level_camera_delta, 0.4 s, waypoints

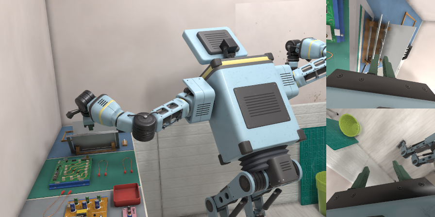R 740 384 2029, 0 100 0, -33 0 -94, 67. L -385 480 1654, -9 77 63, -11 -63 77, 14. Base. Camera 1411, -1 24 97, 100 6 0

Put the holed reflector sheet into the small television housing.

R500500500 L497509510497500499496 B500500500
